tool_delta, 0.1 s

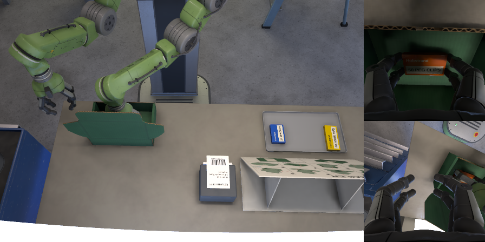R -417 918 526, 4 99 -13, 94 0 34, 39, tips 18 -28 147, 18 28 146, -18 28 147, -18 -28 146. L -225 1060 522, 0 100 -2, 100 0 -2, 85, tips 19 51 147, 18 -50 147, -18 -50 147, -18 51 147. Base. Camera 1898, 0 89 45, 100 0 0

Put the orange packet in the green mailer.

R500500500500500500500t500500500i500500500m500500500r500500500 L500500501499500500506t500503500i500496500m500497500r500503500 B500500500
